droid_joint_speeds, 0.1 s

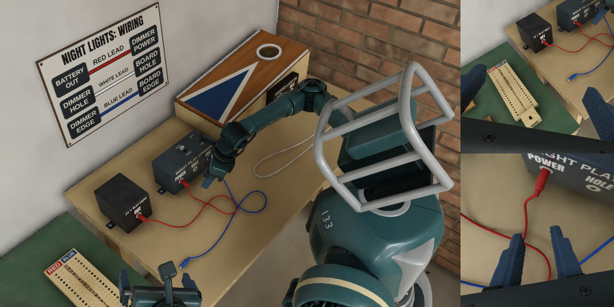R joints 80 46 -82 112 -115 78 50, 500 -153 89, 39 10 -92, 29 -96 1, 30. L joints 26 56 27 125 -80 92 -30, 392 297 324, 60 -62 -50, -80 -48 -36, 110. Torso joints 350. Base. Camera 98 636 1088, 27 -65 -71, -93 -38 0

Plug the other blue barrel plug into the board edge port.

[-0.01, -0.47, 0.00, -0.12, 0.20, -0.18, -0.72, 0.73, 0.00, 0.00, 0.00, 0.00, 0.00, 0.00, 0.00, 0.00, -0.001, 0.000, 0.000, 0.00]
